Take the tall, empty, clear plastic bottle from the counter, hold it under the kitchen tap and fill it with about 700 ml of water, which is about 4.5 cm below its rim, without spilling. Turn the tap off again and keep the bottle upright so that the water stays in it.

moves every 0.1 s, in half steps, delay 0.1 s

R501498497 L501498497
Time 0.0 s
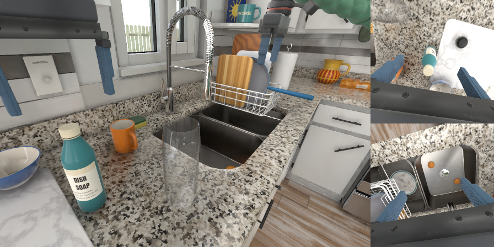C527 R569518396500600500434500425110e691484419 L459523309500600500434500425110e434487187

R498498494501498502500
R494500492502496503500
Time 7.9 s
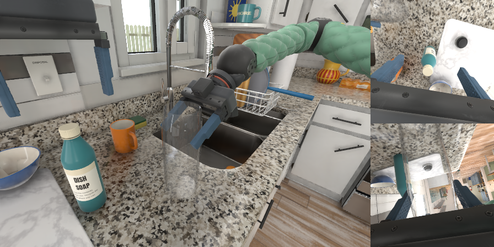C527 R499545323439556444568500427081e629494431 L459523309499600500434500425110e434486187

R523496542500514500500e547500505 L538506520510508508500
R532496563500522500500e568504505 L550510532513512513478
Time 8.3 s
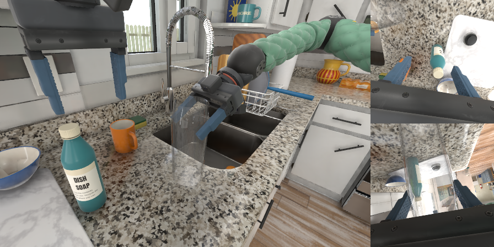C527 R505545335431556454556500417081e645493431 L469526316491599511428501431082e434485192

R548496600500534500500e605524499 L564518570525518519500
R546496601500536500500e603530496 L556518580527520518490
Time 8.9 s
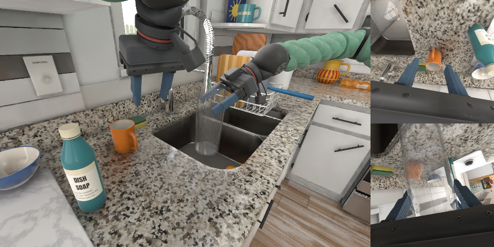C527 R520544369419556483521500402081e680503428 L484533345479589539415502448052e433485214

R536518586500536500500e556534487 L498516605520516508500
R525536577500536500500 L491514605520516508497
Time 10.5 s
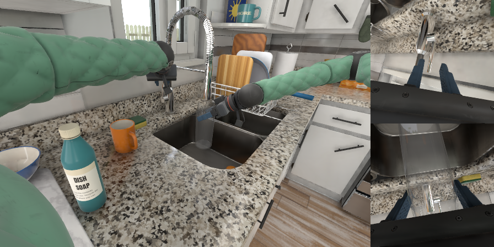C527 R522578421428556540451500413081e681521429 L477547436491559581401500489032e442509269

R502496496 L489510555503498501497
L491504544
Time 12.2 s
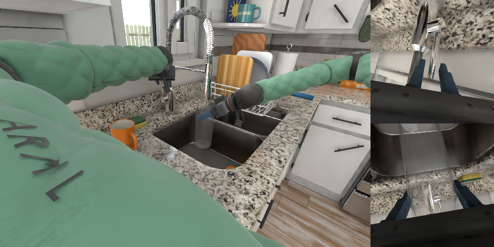C527 R522578421428556541451500413081e681521429 L475550451491557581401500489029e449513282

L499496496
hold
hold
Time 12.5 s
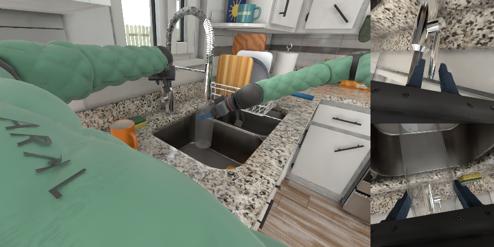C527 R522578421428556541451500413081e681521429 L475550451491558581401500489029e449512282

L502496496500500500497
hold
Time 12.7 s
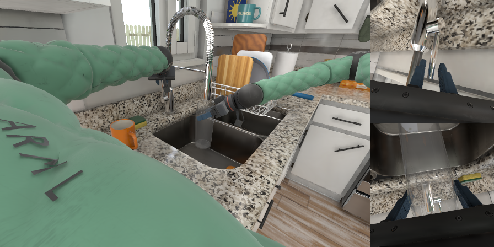C527 R522578421428556541451500413081e681521429 L475550451491558581401500489023e449512282

L501498497500500500497
hold
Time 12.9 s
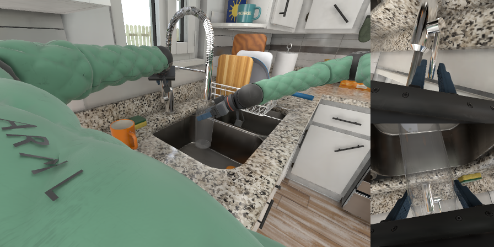C527 R522578421428556541451500413081e681521429 L475550451491558581401500489020e449512282

L501496497500500500497
hold
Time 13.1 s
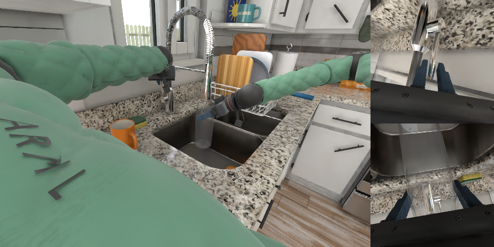C527 R522578421428556541451500413081e681521429 L475550451491558581401500489020e449513282

L501496494501500502497
hold
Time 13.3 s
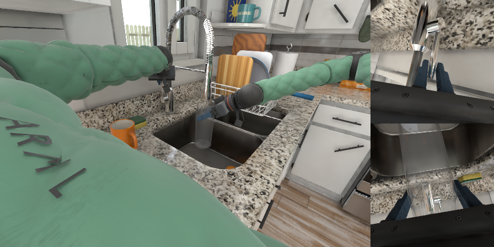C527 R522578421428556541451500413081e681521429 L475550451491558581401500489017e449512282

L501496497500500500497
L501496497
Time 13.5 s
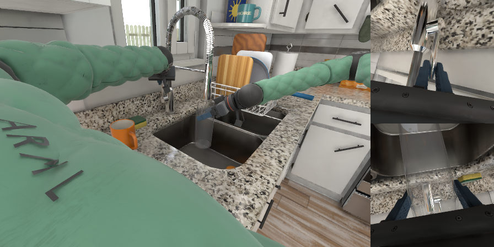C527 R522578421428556541451500413081e681521429 L475550451490557581401500489013e449513282

L501496497500500500497
hold
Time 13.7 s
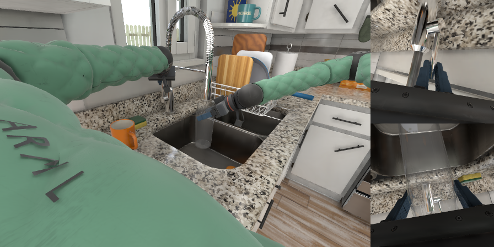C527 R522578421428556541451500413081e681521429 L475550451491558581401500489013e449513282

L502496496502502503500
L506496491503504508500e506498508
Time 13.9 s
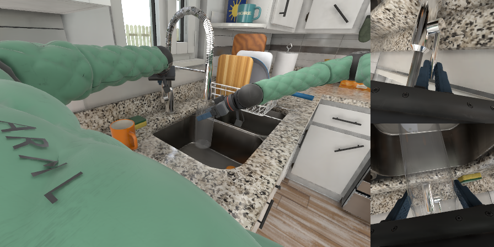C527 R522578421428556541451500413081e681521430 L475550450491557582401500489012e449513282

L511496488503506515500e504498507
L514498486502508521500e504498507
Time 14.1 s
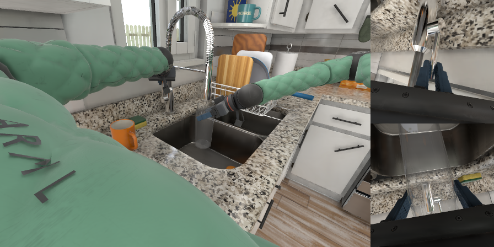C527 R522578421428556541451500413081e681521429 L476550450490555583400495491013e448512281

L516498484503510522500
L518500483502510525500
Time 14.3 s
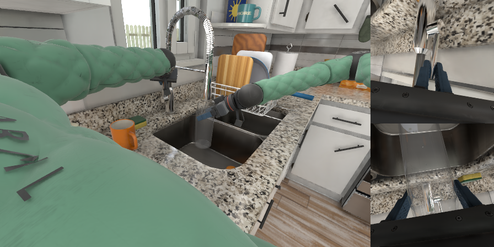C527 R522578421428556541451500413081e681521429 L477550448489553584401488494013e448511280

L518502481502512528500
L517504482500512529500
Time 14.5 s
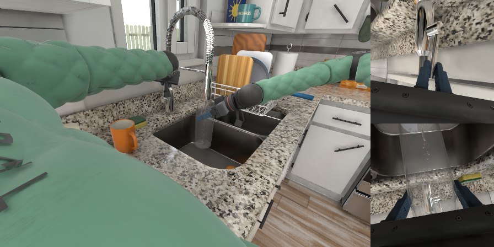C527 R522578421428556541451500413081e681521429 L479551447487551585402478498012e447511279

L515506483501512531500
L517506482502514532500
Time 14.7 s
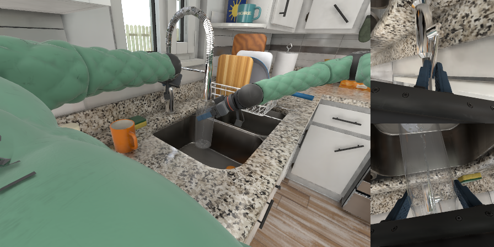C527 R522578421428556541451500413081e681521429 L481551445486550586404471501012e447510279

L516508484502514532500e507492510
L513508487501512531500e509490513
